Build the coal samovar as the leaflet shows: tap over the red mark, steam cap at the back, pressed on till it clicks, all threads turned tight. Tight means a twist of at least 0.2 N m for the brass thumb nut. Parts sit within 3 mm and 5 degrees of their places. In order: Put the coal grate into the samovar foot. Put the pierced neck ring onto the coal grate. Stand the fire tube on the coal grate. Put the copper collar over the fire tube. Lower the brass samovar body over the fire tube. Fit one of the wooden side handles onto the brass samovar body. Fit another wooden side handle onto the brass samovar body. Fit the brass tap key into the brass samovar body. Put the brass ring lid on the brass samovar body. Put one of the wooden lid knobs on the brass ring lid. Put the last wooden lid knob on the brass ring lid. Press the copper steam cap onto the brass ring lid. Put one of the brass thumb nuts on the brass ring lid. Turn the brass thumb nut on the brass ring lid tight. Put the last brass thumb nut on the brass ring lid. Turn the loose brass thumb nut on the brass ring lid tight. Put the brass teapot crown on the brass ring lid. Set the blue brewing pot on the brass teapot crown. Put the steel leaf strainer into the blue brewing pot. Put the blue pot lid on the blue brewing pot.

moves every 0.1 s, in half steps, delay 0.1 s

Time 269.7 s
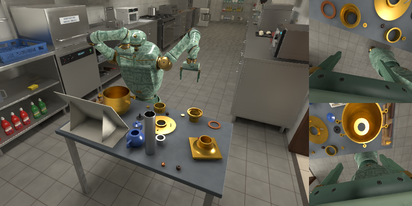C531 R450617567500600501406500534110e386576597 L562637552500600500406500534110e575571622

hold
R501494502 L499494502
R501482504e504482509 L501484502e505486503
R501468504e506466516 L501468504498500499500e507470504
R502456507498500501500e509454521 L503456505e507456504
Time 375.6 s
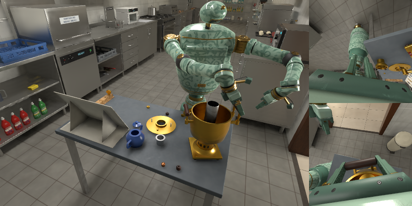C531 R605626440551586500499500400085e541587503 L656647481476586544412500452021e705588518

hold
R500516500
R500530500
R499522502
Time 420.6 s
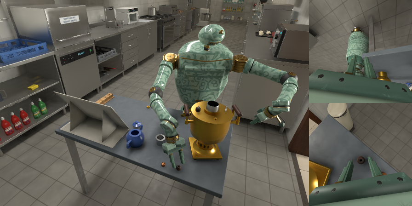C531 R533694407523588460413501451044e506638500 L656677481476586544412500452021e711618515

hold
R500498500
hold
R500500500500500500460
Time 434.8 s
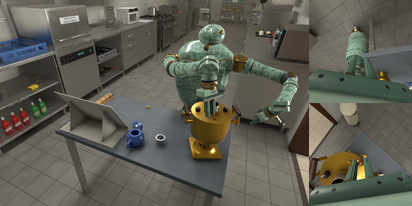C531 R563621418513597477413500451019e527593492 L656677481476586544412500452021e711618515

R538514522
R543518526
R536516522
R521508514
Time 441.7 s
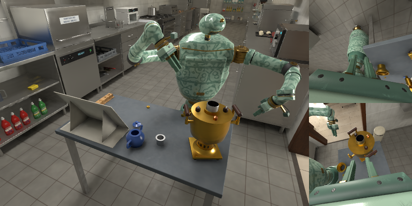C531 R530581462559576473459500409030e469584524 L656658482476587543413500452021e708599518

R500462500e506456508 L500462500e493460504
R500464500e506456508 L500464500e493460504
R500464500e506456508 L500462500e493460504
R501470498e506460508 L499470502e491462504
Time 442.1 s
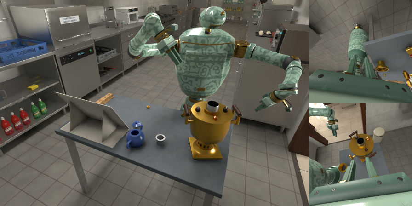C531 R530574462559576474459500409030e470577525 L656651481476587543413500452021e707593518

R501484498e505474505 L500484500e493474502
R501496498502500501500
hold
hold
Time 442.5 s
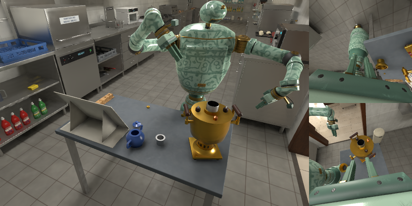C531 R531570461559577474459501409030e471571526 L656648481476587544412500452021e705587518

L501496502500500500500
R499496504
L487496503498510499523
L465490505494526498500
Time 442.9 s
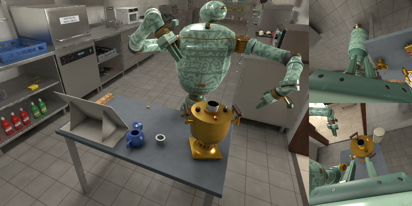C531 R531570461559577474459501409030e471571526 L656647482476587544412500452021e705587519

L440484509490544497500
L418478512486560496500
L407478515482570497500
L403480514481572501500
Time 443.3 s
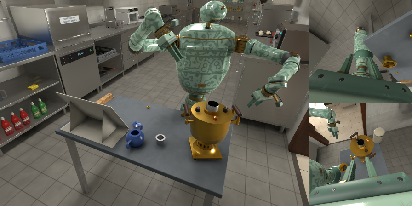C531 R530570461559577474459501409030e471571526 L642644483494591542401500487044e695586509

L403482516482572504500
L400484517482570506500
L398486519483570508500
L397488521485572511500e419514469
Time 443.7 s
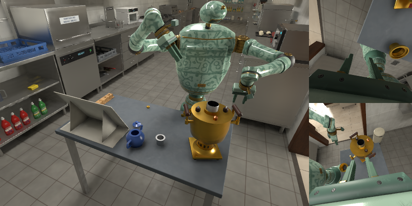C531 R530570461559577474459501409030e471571526 L621641487511596527408499540044e678585500

L397492523486572513500e419526477
L396496525488572515500e418530483
L396500526490570516500e420532489
L395504530489570518500e420540496
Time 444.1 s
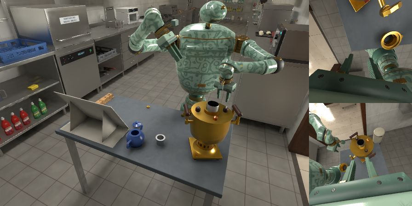C531 R530570461559577474459501409030e471571526 L599639491512599511442498582044e661591496

L396508533493570519500e421550502
L397514537495570519500e423560511
L398524543496556515500e418558520
L398534552497534510500e410550526
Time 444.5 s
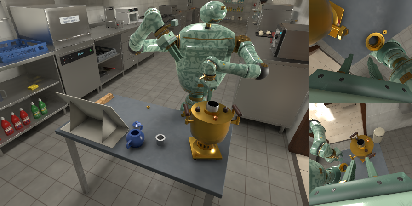C531 R530570461559577474459501409030e471571526 L576642498502600502491499600044e643602497

L402550559498514506500e411550532
L413564564e419554541
L431578567e436560547
L451592568e455568552
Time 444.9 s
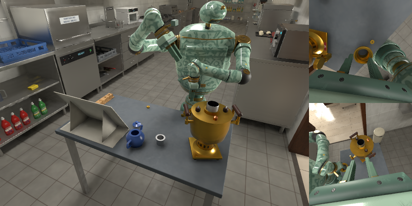C531 R530570461559577474459501409030e471571526 L558651509500600501501499600044e628610503

L473602563e478572554
L492608556e496572553
L505600543500500500500e509562546
L511582528e514548535
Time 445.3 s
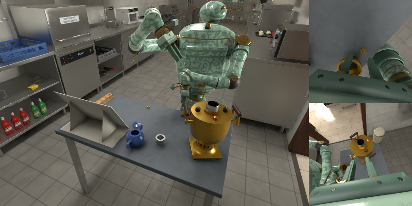C531 R530570461559577474459501409030e471571526 L550672522500600501501499600044e622624514

L511554515
L507524506
hold
hold
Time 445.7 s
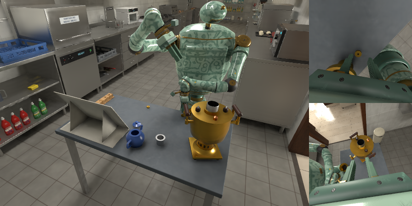C531 R530570461559577474459501409030e471571526 L552684526500600501501499600044e623631519

hold
L503522495
L507544489498500499500
L506546493
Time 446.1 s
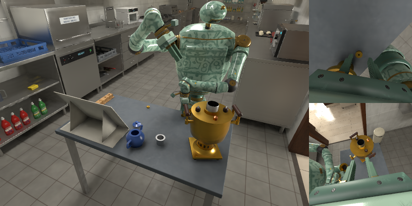C531 R530570461559577474459501409030e471571526 L552688525500600501501499600044e624631520

L502536499
L502528501
L501522502
L502512501
